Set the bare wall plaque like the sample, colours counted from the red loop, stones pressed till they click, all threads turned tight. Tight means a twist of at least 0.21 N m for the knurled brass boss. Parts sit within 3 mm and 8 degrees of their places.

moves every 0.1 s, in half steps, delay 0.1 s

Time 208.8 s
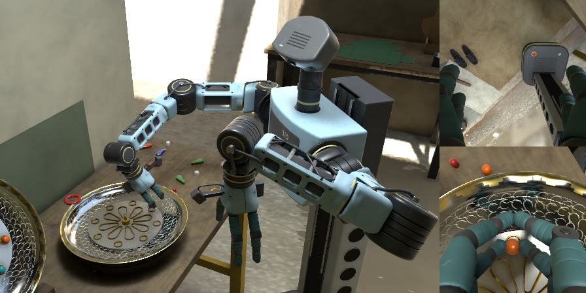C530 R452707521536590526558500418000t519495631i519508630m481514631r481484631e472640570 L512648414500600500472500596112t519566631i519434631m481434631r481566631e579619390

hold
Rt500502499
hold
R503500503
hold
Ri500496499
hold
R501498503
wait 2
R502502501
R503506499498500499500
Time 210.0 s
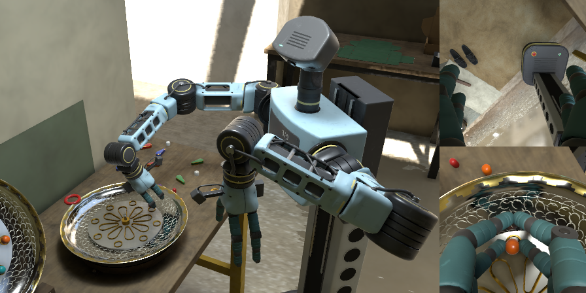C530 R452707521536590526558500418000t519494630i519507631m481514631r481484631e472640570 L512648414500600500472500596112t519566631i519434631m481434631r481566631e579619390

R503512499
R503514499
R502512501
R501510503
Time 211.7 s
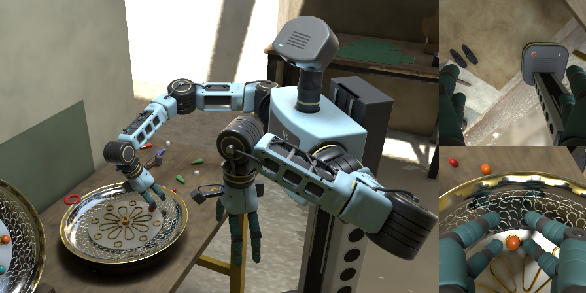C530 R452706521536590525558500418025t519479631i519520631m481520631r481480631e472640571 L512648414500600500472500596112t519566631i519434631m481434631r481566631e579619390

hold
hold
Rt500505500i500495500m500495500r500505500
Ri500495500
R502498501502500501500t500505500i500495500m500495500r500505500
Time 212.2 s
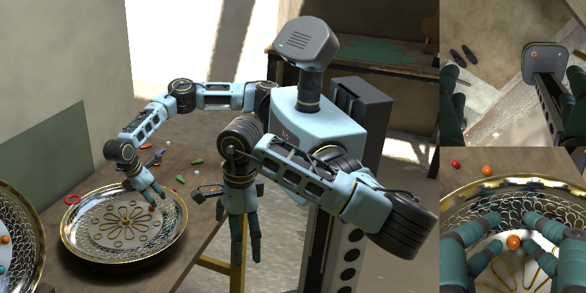C530 R452705521536590525558500418022t519481631i519519631m481520631r481481631e472640571 L512648414500600500472500596112t519566631i519434631m481434631r481566631e579619390

Rt500505500i500495500m500495500r500505500
R502500501t500505500i500495500m500495500r500505500
R501504503t500505500i500495500m500495500r500505500
R501508503t500505500i500495500m500495500r500505500
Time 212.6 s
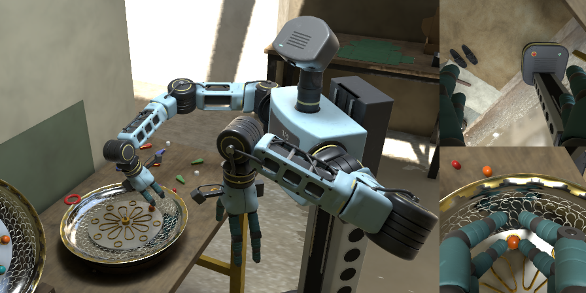C530 R452705521536590526558500418009t519487631i519513631m481513631r481487631e472640570 L512648414500600500472500596112t519566631i519434631m481434631r481566631e579619390

R503512503t500505500i500495500m500495500r500505500
R503514503t500505500i500495500m500495500r500505500
R501514503t500504500i500495500m500495500r500505500
R501514503t500504498i500495498m500495498r500505498
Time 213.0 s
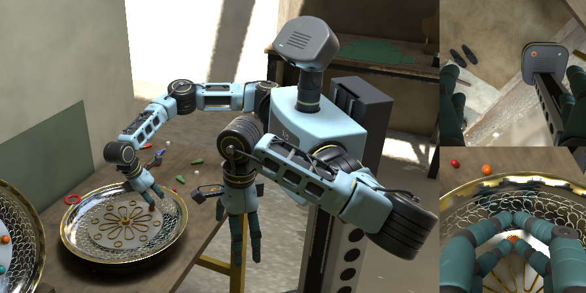C530 R452706521536590526558500418000t519493631i519508631m481508631r481492631e472641570 L512648414500600500472500596112t519566631i519434631m481434631r481566631e579619390

R501514503i500494497m500494497
R501518503m500494497r500506497
R501520503
R501524503t500503499r500506498
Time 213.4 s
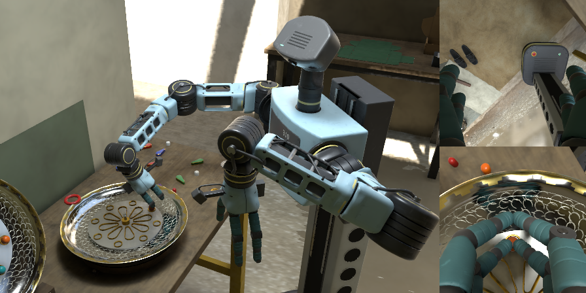C530 R452707521535590526558500418000t519494631i519507631m481508631r481492631e472641570 L512648414500600500472500596112t519566631i519434631m481434631r481566631e579619390

R501528503
R500530504
R497502501500500500500
R498502504501500498500i500496498
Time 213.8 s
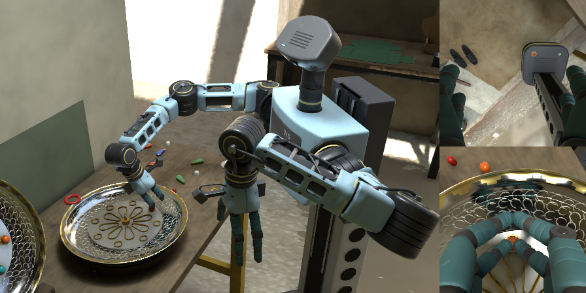C530 R452708520535590525558501418000t519494631i519506631m481508630r481491631e472642570 L513648414500600500472500596112t519566631i519434631m481434631r481566631e579619390

Rt500503499
hold
Rt500502499
Ri500496498
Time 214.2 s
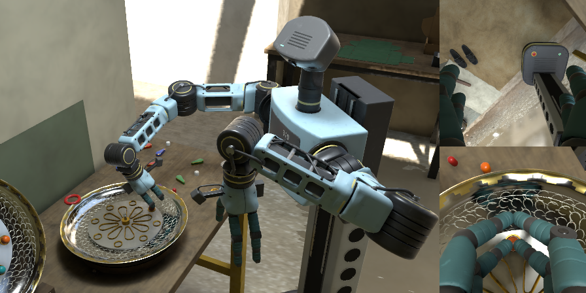C530 R452708521535590525558500418000t519494631i519507631m481509631r481492631e472642570 L512648414500600500472500596112t519566631i519434631m481434631r481566631e579619390

R501504503
R501494503t500499500i500499499m500497499r500503499
R501480503t500490500i500509500m500506500r500493500
R513458516501504498500t500481500i500518500m500516500r500484500
R530438536500510500500t500480500i500520500m500519500r500481500
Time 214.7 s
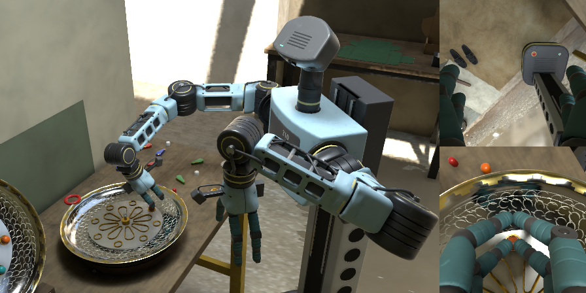C530 R452707521535590526558500418000t519492631i519508631m481508631r481492631e472641570 L512648414500600500472500596112t519566631i519434631m481434631r481566631e579619390

R555438566500520500500t500487500i500515500
R577452592498528499500e525474627
R590474611499536497500t500499500i500502500m500503500e542482645
R598498618499542497500
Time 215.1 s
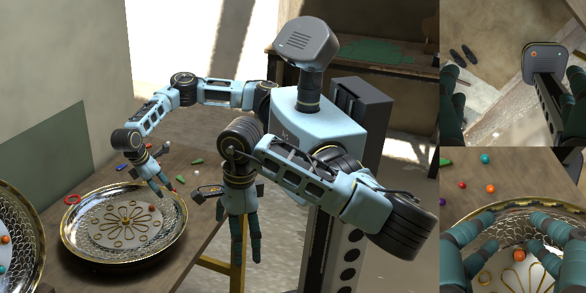C530 R458698528537590522551501414038t519473631i519527631m481526631r481474631e474637583 L512648414500600500472500596112t519566631i519434631m481434631r481566631e580619390

R600524619500544496500
R599544617502544496500
R590566607502542496500
R580584594501538498500
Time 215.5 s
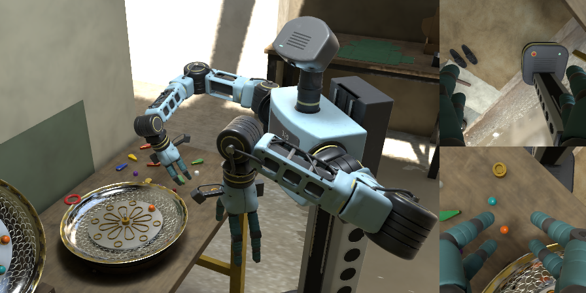C530 R473700546541590513530500405038t519473631i519527631m481527631r481473631e484638607 L512648414500600500472500596112t519566631i519434631m481434631r481566631e579619390

R563588572501530498500
R543580548501520498500
R525558528501512498500
R512538512
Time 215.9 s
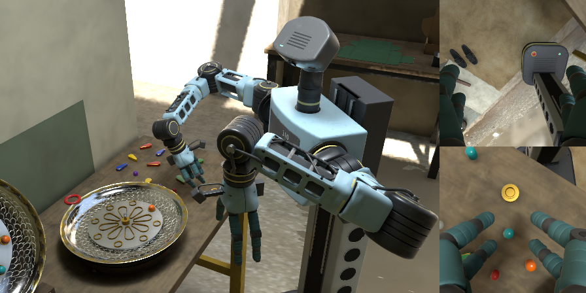C530 R483713559544590505513500401038t519473631i519527631m481527631r481473631e495643620 L512648414500600500472500596112t519566631i519434631m481434631r481566631e579619390

R507520505
hold
hold
hold
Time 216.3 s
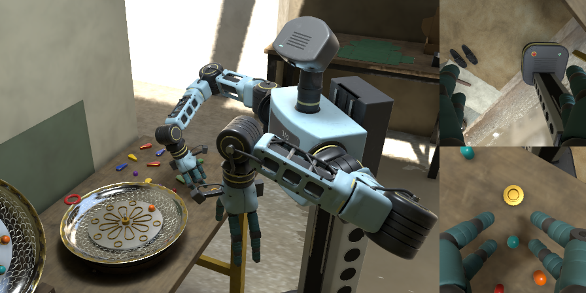C530 R485718560544589504510500401038t519473631i519527631m481527631r481473631e496644621 L512648414500600500472500596112t519566631i519434631m481434631r481566631e579619390

R502502501t500501500m500499500r500501500
R500520500499500502500t500505500i500496500m500495500r500505500e493496495
R497536501
R499542502t500505500i500496500m500495500r500505500
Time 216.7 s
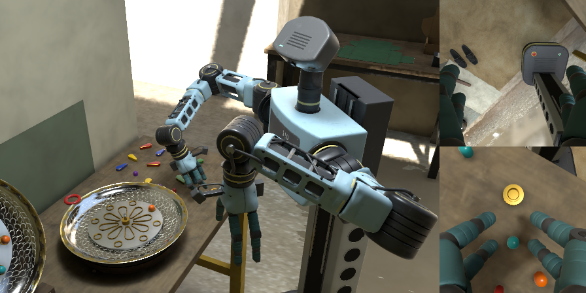C530 R485720560544590504510500401034t519475631i519525631m481525631r481475631e496644620 L512648414500600500472500596112t519566631i519434631m481434631r481566631e579619390

R500536500t500505500i500496500m500495500r500505500
R502522501t500505500i500496500m500495500r500505500
Rt500505500i500496500m500495500r500505500
R502504501t500505500i500496500m500495500r500505500
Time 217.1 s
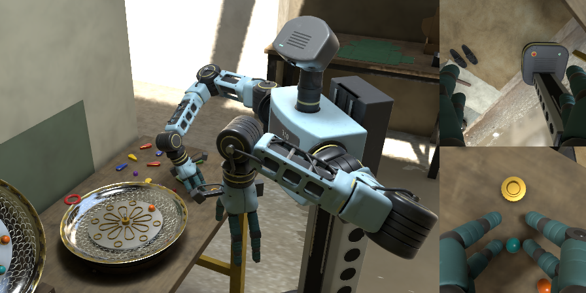C530 R484725560544590504510500401023t519481631i519521631m481519631r481481631e494645619 L512648414500600500472500596112t519566631i519434631m481434631r481566631e579619390

Rt500505500i500496500m500495500r500505500
Rt500505500i500496500m500495500r500505500
Rt500505500i500496500m500498500r500502500
Rt500505500i500496500m500501500r500499500
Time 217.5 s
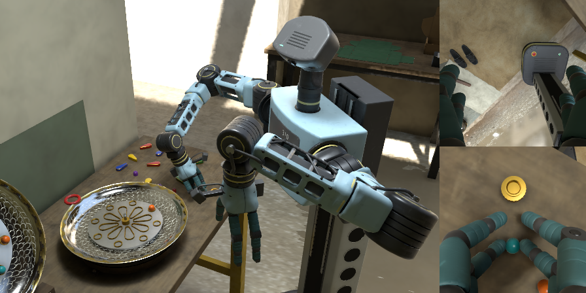C530 R484725560544590504510500401013t519487631i519516631m481515631r481484631e494645619 L512648414500600500472500596112t519566631i519434631m481434631r481566631e579619390

Rt500505500i500496500
Rt500505500i500501501
Rt500505500i500502500
Rt500503498i500495498m500493498r500507498
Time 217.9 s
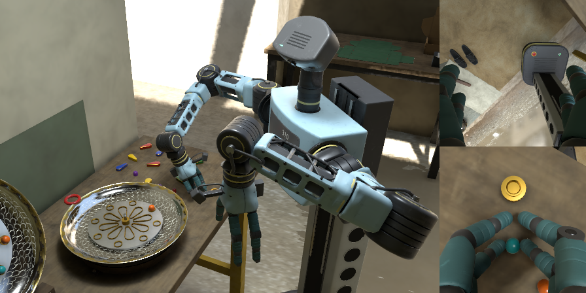C530 R484725560544590504510500401005t519493631i519514631m481516631r481483631e494645619 L512648414500600500472500596112t519566631i519434631m481434631r481566631e579619390

Rt500506496i500487495m500485495r500515495
Rt500510494i500480491m500479491r500521491
Ri500483492m500479491r500521491
R502498501t500503499i500493498m500488496r500512496
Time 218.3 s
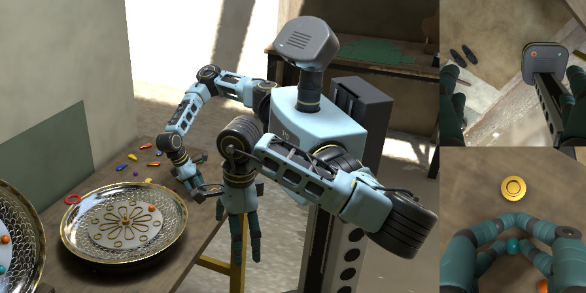C530 R484725560544590504510500401000t519497629i519508629m481514631r481486631e494645619 L512648414500600500472500596112t519566631i519434631m481434631r481566631e579619390

R502486501t500499501i500500501m500495499r500505499
R501470498t500498500
R495442485t500499500m500494498r500506498
R485418468i500499499
R473402439t500504498i500493496m500488495r500512495
